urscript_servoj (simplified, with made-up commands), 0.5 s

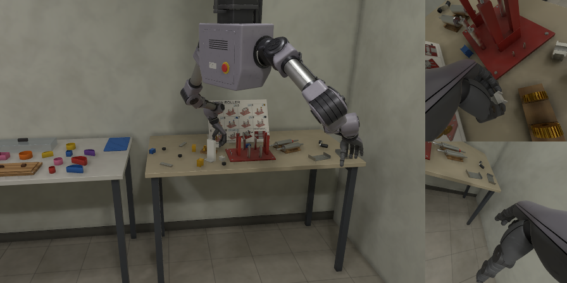R joints -45 62 126 27 -33 25, 320 -385 232, 0 0 -100, 94 34 0, 96, tips 15 -12 123, 26 105 124, 5 106 125, -16 106 122, -40 102 103. L joints -3 37 67 63 -63 -58, 306 515 40, -32 7 -95, -76 59 29, 22, tips 15 -29 123, 22 -67 125, 5 -67 125, -12 -64 121, -31 -63 109. Torso joints 682. Base. Camera -984 -1166 822, 56 75 -34, 80 -60 0
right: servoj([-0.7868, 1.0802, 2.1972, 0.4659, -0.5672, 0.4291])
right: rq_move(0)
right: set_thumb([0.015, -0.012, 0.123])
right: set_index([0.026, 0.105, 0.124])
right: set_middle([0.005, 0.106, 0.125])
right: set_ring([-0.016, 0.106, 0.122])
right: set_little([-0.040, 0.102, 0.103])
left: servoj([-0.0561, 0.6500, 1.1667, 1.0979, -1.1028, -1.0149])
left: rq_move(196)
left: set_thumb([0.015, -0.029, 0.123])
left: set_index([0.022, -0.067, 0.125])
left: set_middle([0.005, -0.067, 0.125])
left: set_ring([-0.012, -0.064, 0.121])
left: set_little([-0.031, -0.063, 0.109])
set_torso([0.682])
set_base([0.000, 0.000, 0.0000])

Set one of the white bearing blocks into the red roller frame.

right: servoj([-0.7854, 1.0782, 2.1975, 0.4665, -0.5692, 0.4268])
left: servoj([-0.0927, 0.6781, 1.2399, 1.1079, -1.1124, -0.9647])
left: rq_move(207)
left: set_thumb([0.016, -0.031, 0.123])
left: set_index([0.022, -0.063, 0.124])
left: set_middle([0.005, -0.065, 0.124])
left: set_ring([-0.012, -0.063, 0.121])
left: set_little([-0.032, -0.063, 0.109])
set_base([0.000, 0.000, -0.0001])
